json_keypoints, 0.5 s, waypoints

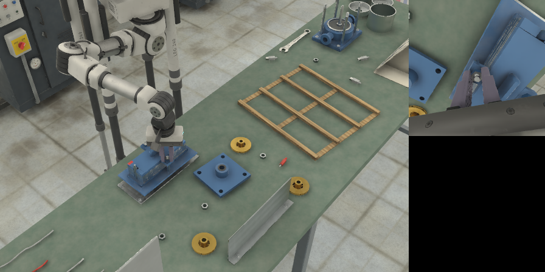R 691 -178 108, 0 -1 -100, -54 -84 0, 16. Base. Camera 1686 -618 1280, -61 36 -71, 52 85 -2
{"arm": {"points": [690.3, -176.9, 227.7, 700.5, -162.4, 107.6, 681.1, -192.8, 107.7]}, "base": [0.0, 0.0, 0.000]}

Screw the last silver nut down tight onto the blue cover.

{"arm": {"points": [689.4, -176.5, 227.6, 699.4, -178.6, 107.6, 679.6, -175.5, 107.6]}, "base": [0.1, 0.2, 0.000]}
